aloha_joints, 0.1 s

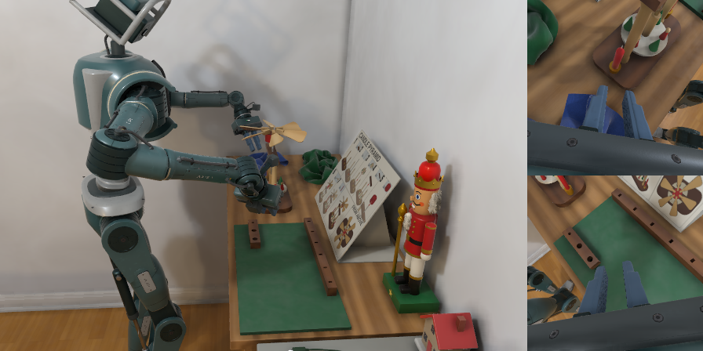R joints 89 118 -110 122 112 -43 -53, 311 -414 186, 49 42 -76, 65 -76 0, 21. L joints 48 43 -52 82 93 -68 -58, 534 172 132, 12 -63 -76, -98 -18 0, 21. Torso joints 487. Base. Camera -176 -1421 773, 39 83 -40, 91 -42 1
[0.837, 0.748, -0.900, 1.422, 1.620, -1.181, -1.007, 0.19, 1.559, 2.052, -1.911, 2.131, 1.954, -0.749, -0.923, 0.19, 0.487, 0.000, 0.000, 0.000]

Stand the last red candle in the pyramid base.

done
